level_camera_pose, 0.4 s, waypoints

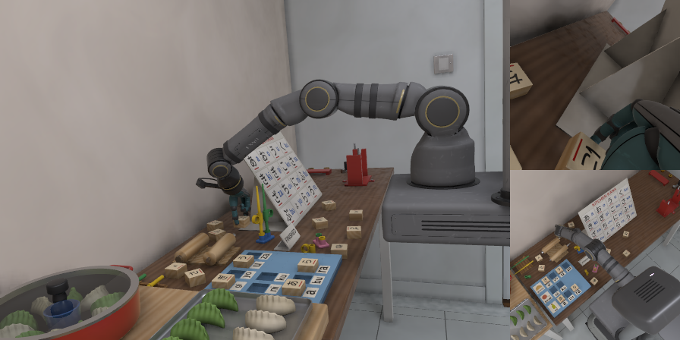R -77 350 1174, -4 100 2, 51 1 86, 21, tips 13 15 105, 13 61 105, 5 36 58. Base. Camera 404, -2 18 98, 99 10 0
R481588543496600502551501586021t500500500i500500500m500500500 B500500500

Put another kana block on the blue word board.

R477577539495600501527501596007t501514498i501487497m500500497
